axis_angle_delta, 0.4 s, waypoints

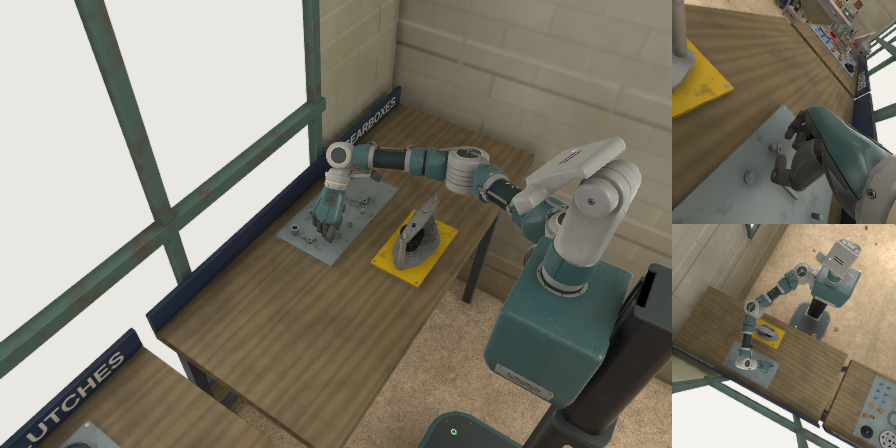R 612 -149 17, 0 0 -100, -26 97 0, 16, tips 17 25 107, 17 68 108, 6 43 74, -10 40 66, -21 39 60. Base. Camera 64 644 1091, 39 -56 -73, -82 -57 0

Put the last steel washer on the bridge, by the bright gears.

position: 0.0 0.0 -1.6; rotation: -0.01 -1.00 -0.02 0.1; gripper: 1.5; thumb: 0.0 0.0 0.1; index: 0.0 0.0 0.0; middle: 0.0 0.0 0.0; ring: 0.0 0.0 0.0; little: -0.1 0.1 -0.1
base: 0.0 0.0 0.0
